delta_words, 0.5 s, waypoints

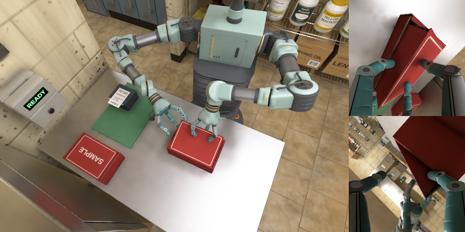R -45 835 404, 61 27 -75, 71 23 66, 99, tips 0 -58 147, 50 29 147, -49 28 147. L 80 855 368, -18 91 -37, 57 -21 -80, 63, tips 0 40 147, 33 -19 146, -36 -18 146. Base. Camera 985, -6 88 48, 100 7 0

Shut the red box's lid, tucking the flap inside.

R left 28 up 22 away 19 tipaway 0 open 18t500500500i524508494m500500500 L right 3 down 13 away 6 tipaway 7 tipright 4 close 9t500498500i501500500m503499500 B500501500
